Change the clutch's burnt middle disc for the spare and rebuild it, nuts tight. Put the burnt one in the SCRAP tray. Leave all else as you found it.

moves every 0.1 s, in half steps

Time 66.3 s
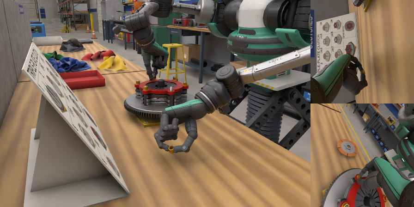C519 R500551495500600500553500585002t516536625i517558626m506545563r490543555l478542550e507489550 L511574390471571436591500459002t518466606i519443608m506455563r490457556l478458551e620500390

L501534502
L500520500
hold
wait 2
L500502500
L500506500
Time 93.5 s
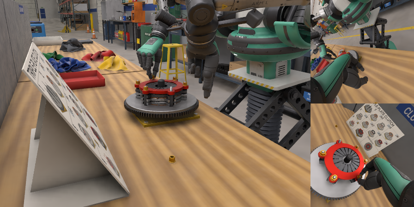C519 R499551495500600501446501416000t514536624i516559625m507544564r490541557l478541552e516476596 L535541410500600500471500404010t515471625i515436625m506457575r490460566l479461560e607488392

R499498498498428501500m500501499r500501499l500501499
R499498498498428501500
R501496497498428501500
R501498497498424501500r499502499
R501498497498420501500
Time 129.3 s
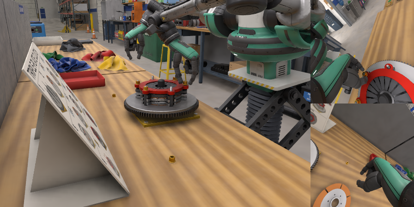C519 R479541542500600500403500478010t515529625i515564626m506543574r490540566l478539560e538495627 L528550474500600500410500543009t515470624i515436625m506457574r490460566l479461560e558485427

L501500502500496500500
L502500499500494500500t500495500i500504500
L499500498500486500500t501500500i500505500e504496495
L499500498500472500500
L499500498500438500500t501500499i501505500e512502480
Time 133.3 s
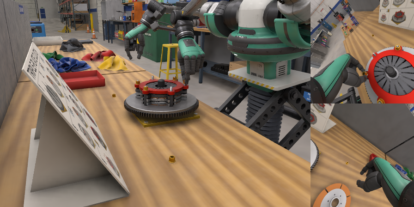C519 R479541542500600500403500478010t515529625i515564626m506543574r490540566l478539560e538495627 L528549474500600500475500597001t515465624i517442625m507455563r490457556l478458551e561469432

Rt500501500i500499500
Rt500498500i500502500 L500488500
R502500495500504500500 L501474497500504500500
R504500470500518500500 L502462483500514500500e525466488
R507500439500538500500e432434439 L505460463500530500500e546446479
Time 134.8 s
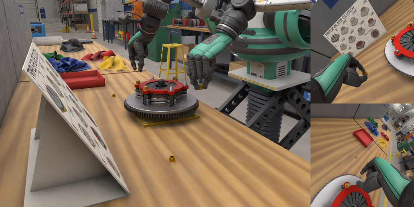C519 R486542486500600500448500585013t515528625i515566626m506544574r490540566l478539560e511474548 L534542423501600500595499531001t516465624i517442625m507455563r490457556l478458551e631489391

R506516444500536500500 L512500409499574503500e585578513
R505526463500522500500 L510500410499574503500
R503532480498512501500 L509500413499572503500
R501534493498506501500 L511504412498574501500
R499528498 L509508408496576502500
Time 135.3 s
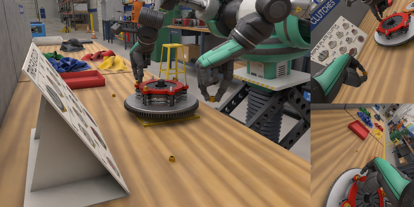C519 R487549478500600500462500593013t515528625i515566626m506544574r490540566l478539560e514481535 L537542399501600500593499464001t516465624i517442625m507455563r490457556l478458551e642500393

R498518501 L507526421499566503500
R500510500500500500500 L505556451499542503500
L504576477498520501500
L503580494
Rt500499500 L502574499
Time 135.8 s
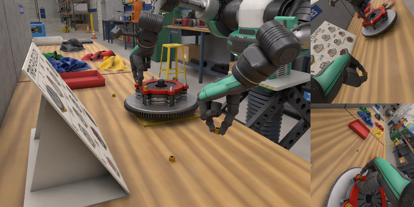C519 R487551478500600500462500593012t515528625i515566626m506544574r490540566l478539560e514482534 L538559390500600500580500440001t516465624i517442625m507455563r490457556l478458551e636497391

L503564501
L502556499e491512500
L500548500e491514500
L501538502
L501528502
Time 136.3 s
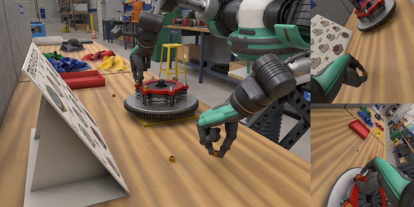C519 R487551478500600500462500593013t515527624i515566626m506544574r490540566l478539560e513482534 L538572390500600500580500440001t516465624i517442625m507455563r490457556l478458551e633500391

L500520500
hold
hold
hold
R501498502t500505500i500494500 L500504500
R502498504 L500508500
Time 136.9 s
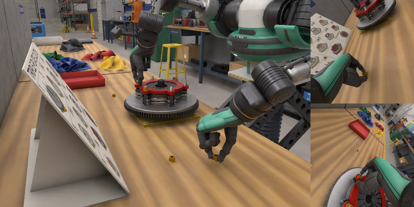C519 R487551478500600500462500593012t515528624i515565626m506544574r490540566l478539560e513482534 L538574390500600500580500440001t516465624i517442625m507455563r490457556l478458551e632500390

R502498504500498500500t500505500i501493500 L501510502
Rt500505500i501493500 L501508502
R500500500500498500500t500504500i501493500 L500508500
R502500499500494500500t500505500i500499499 L500508500
R502500499500486500500t500503499i501493498r500500499
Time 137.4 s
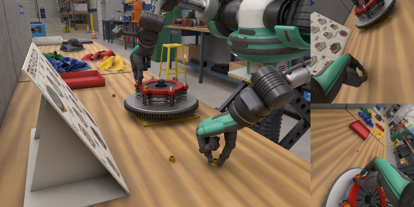C519 R487551479500600500460500592003t515534625i516559627m506544574r490540566l478539560e513481535 L538577390500600500580500440001t516465624i517442625m507455563r490457556l478458551e632500390

R502500499500478500500t501508497i502488496m500500498r500500498l501500498 L500502500
R500500500500468500500t501512495i503482494m500500497r500500497
R500498500498456501500t501513495i503481493m500500497r500500497l501501497
R499498498498442501500i503482493m500500497r500500497e494476535
R501498497500428500500t500513496m500500497r500500497l501500497
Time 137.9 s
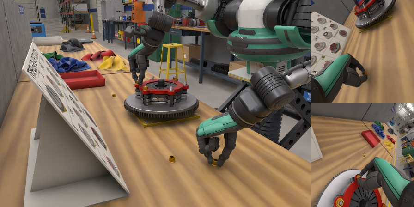C519 R487551479500600500431500572001t516535624i516558626m506544571r490540563l479540557e512478541 L538577390500600500580500440001t516465624i517442625m507455563r490457556l478458551e631500390

R502498499500412500500m500500497r500500497l500500498e493470558
R501498497497400499500m500500497r500500497l500500498
R501498497497396499500m500500497r500501497l500500498e492480589
R501498497498396501500
R502498499498398501500t502513496m500500497r500501497l500501498
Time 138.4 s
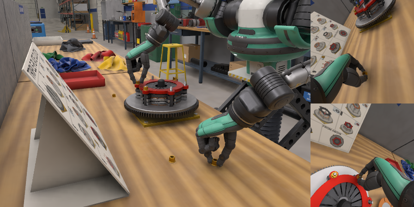C519 R487551479500600501400500493001t514535624i516558626m506544566r490541559l479540554e510473561 L538577390500600500580500440001t516465624i517442625m507455563r490457556l478458551e631500390

R502498499497402499500e499508590
R502498499497408499500
R503496496497414499500m500501498r500501499l500501499
R503498496497420499500e502516545
R502498499497424499500
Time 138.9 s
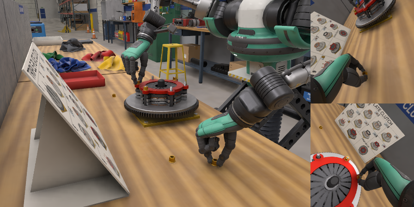C519 R487551479500600501438501422002t514535624i516558626m506545563r490542557l478541552e510476578 L538577390500600500580500440001t516465624i517442625m507455563r490457556l478458551e631500390

R502496499497428499500t504513496r499501499
R502496499497430499500
R502498499497430499500
R502498499499428498500
R502498499500422500500
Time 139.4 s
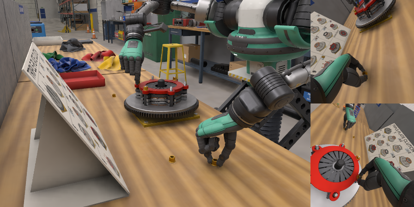C519 R487551478500600501498501400002t515535624i517558626m506545563r489542556l478542551e507487582 L538577390500600500580500440001t516465624i517442625m507455563r490457556l478458551e631500390

R502498499500416500500e486546462
R503498501499412498500
R503498501497406499500
R503498501498402501500e493522413
R503498501500398500500
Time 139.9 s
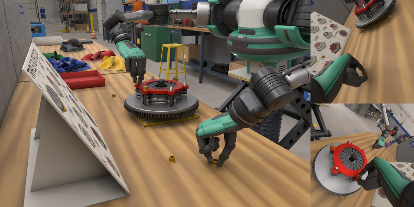C519 R487551478500600500573500431002t515535624i517557626m506545563r489542556l478542551e504498566 L538577390500600500580500440001t516465624i517442625m507455563r490457556l478458551e631500390

R503500501500394500500
R503500501501392502500e519502377
R503500501501392502500
R504500503501392502500
R504500503501400502500e538478411
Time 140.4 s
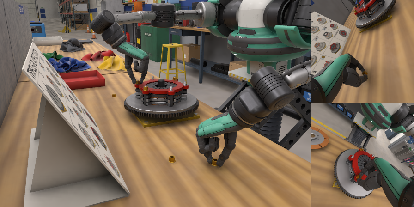C519 R487551478501600499598500522002t516534624i517557626m506545563r489542556l478541551e510499536 L538577390500600500580500440001t516465624i517442625m507455563r490457556l478458551e631500390

R502500504502408504500i502485494r500501500e536456432
R499498503502432504500e529460457
R499498503501466502500
R497498504501490502500
hold
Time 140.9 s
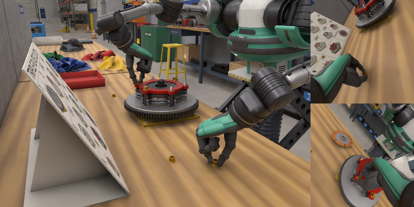C519 R488551478501600499576500566003t517534625i516556626m506545563r490543556l478542551e515492527 L538577390500600500580500440001t516465624i517442625m507455563r490457556l478458551e631500390

hold
R498500501t501508498i501493498 Lt500493498i500507498
R496500502500504500500t501500500i500499500 Lt500501500i500501500
R496500502500514500500t500499500i500501500 Li500499500
R496500502500528500500t501498500i500501500 Lt500501500i500498500
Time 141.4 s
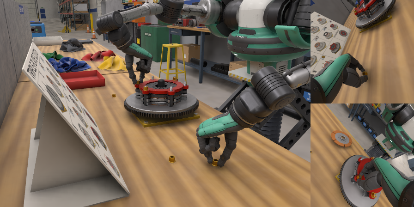C519 R487551478500600500578500562004t516533625i516558626m506545563r490543556l478542551e515493527 L538577390500600500580500440003t516467624i516441625m507455563r490457556l478458551e631500390

R497500499500560500500t501498500i500501499 Lt500501500i500497500
R497500499502590499500t501497500i500502499 Lt500502500i500497500
R498498501502604499500t499497500i499505499m500499504r500498503l500499501 Lt500505500i500495500
R498498501500608500500t499499500i499505499r500497504l501497503 L501498502
R498496501500610500500i499504500m500499508r500498507l501498505 L501484502t500505500i500496500
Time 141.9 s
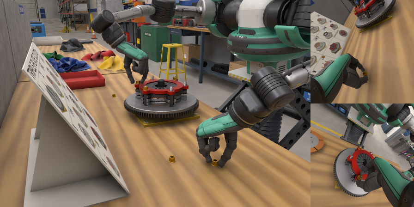C519 R487551479499600501600501490010t516529625i516563625m506544566r490541558l478540553e508493544 L538577390500600500580500440009t516470624i516437625m507455563r490457556l478458551e632500390

R500496500497608499500t499500500i500501500m500500505l501499503 L500466500
R500496500497606499500m500501504r500500504l500500502e492478618 L500454500t499500500i499500500m500501505r500501504l500500502
R501496502497606499500m500500502l500500502 L500452500m500501506l500500503
R503496501497604499500i500499500m500500502r500500502e512456592 L500460500i499500500m500500507r501503504l500501503
R502498499497600499500m500500502r500500502 L500470500m500502504r500501505l501502506
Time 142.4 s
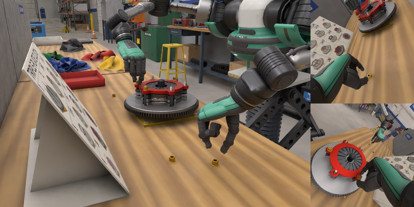C519 R487551479500600501548501412010t515529625i516565625m507544572r490540564l478539557e506486572 L538567390500600500580500440011t515472624i515435625m507456568r490459560l478459554e635499391

R502498499498596501500m500500502l501500502 L500484500m500501504r500501505l501503504
R504498498500590500500e531410510 Lm500501503r500500504l501501503
R504496498498574501500 L500498500l500500502
R502498499498556501500 Lm499499502r500500501
R502500499500546500500 Lr500500501
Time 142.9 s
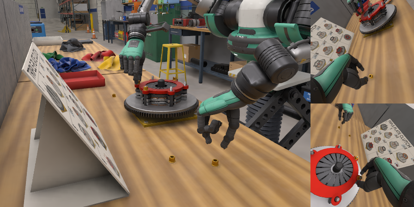C519 R487551478500600500477500403010t515529625i516564625m507544574r490540566l479539559e514465574 L538565390500600500580500440011t515471624i515435625m507458573r490460565l478461559e635499391

R501500502500546500500e545424441
R501498502500546500500e535448456
R503498501502546499500e521472472
R500498500502546499500e512484477
R500500500500546500500e504496482
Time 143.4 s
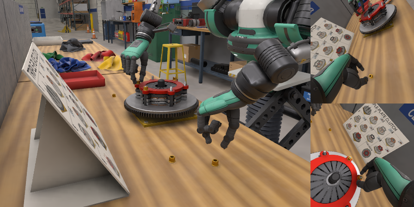C519 R487551479501600501439501421010t515529625i516564625m507544574r490540566l479539559e521453564 L538565390500600500580500440011t515471624i515434625m506457574r490460566l478461560e635499391

R502500499500560500500e487516493
R502500499500582500500e469542494
R500500500500598500500e458562482
R498500501502604499500e465558458
R498500501502606499500
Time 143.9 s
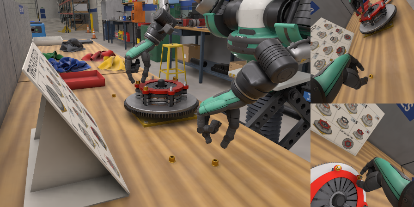C519 R487551479500600499401500483010t515529625i516564625m507544574r490540566l479539559e514463559 L538565390500600500580500440011t515471624i515434625m506457574r490460566l478461560e635499391

R502502499502608499500e494536419
R504502498504608498500e486562425
R504502500504608498500
R502502504504608498500
R503504501501608497500e511540430
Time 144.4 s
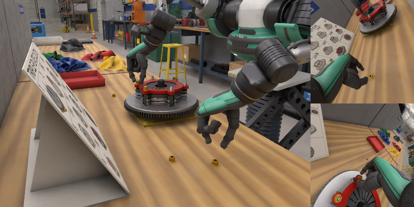C519 R486551479499600500431500573010t515529625i516564625m507544574r490540566l479539559e513475540 L538565390500600500580500440011t515471624i515434625m506457574r490460566l478461560e635499391

R504502500501608497500
R504500500502606499500
R503500501502576499500
hold
R499500503499506498500
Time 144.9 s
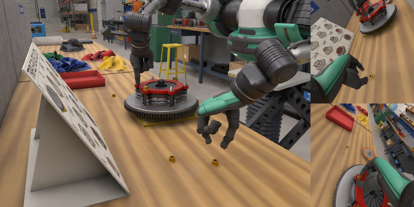C519 R487551478500600500498500600010t515529625i516564625m507544574r490540566l479539559e515485529 L538565390500600500580500440011t515471624i515434625m506457574r490460566l478461560e635499391

hold
Rt500502500
Rt500506500i500496500 L500480500t500498500i500502500
R500500500500498500500 L500452500t499500500i500499500
Rt499506500i500495500 L498424501t500498500i500502500
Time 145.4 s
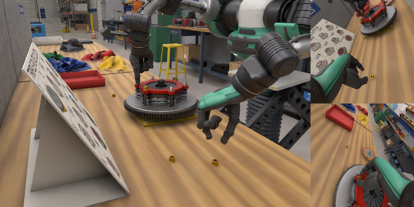C519 R487551479500600500498500600004t515534625i516562625m507544574r490540566l479539559e515485530 L538560390500600500580500440010t515470624i515435625m506457574r490460566l478461560e636499391

R501498502500496500500t499506500i500495500 L499408503500502500500t500501500i500499500
R501500502500488500500t500500499 L499412507500510500500t500497499i500503499
R503500501500478500500t500506498i500496499 L500430512502520499500t501492498i501508498m500500498r500500498l501500498
R502500499498450501500t501511496i502492497m500500498r500500498l500501498 L497458515502528499500t501487496i502513496m500500497r500500497
R500500500498416501500t501517494i502487495m500500497r500500497l501500497 L496484518500534500500t501489497m500500497r500500497l501500497
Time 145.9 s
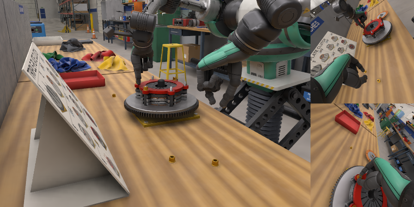C519 R487551479500600500478500598002t516535625i516559626m507544573r490540566l479539559e514483532 L537541392500600500572501430000t516463622i517442623m506457572r490460564l479461558e634496391

R501498502498396501500m500500497e492450555 L498498522499536498500t499507502i498494502m500500502r500500502l500500501
R499498503498392501500t501515495i502486495m500500497r500500497l501500498 L498500522499536498500m500500502r500500502
R498498501500392500500m500500497r500500497l500500498 L496498523500536500500i498491503m500500502
R498496501500394500500m500500497l500500498e490472577 L496500523500536500500m500500501r500500501l500500501
R498498501498394501500m500500497r500500497l500500498 L497500520500536500500m500500501
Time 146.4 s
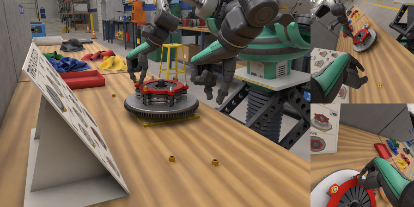C519 R487551479501600501407500536000t515536624i516559625m507544569r490540561l479539555e512472549 L537541398500600500545500411008t515470624i515437625m506457573r490460566l479461559e626494390

R498498501498396501500e493486591 L497500520500536500500e466484500
R498496501498400501500m500500497r500501497l500501498 L498500522500536500500
R497496499497402499500e498504588 L497500520500536500500
R497498499497408499500m500500497r500501498l500501498 L497500520500536500500
R497496499498414501500 L497500520500536500500
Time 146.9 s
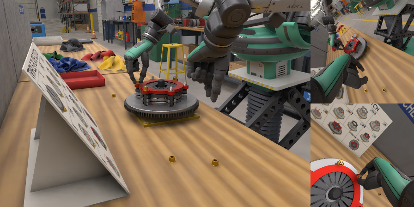C519 R487551479500600501415501448000t515536624i516559625m507544565r490541558l478540552e510472572 L536541403500600500512500401009t515470624i515436625m506457574r490460566l479461559e617491390

R499496498498420501500e500520550 L497500520500536500500
R499498498497424499500m500501499r500501499l500501499 L497500520499534498500
R499496498497428499500 L498500517499530498500
R499496498497430499500 L499500514500526500500
R499496498498430501500r499501499 L500498512500522500500
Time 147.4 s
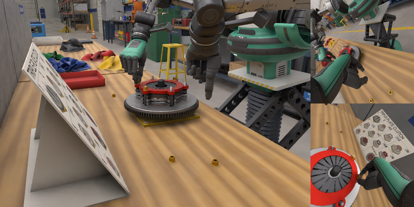C519 R487551479500600501468501405001t515536624i516559625m507545563r490542556l478541551e509480582 L535541408500600500483500402009t515470624i515436625m506457574r490460566l479461559e609490391

R499496498498428501500 L501498511500518500500
R499498498500424500500e486556487 L500500509500514500500
R499498498500418500500 L499500507500510500500
R501498497500412500500e485544449 L499500503500506500500
R502498499499406498500
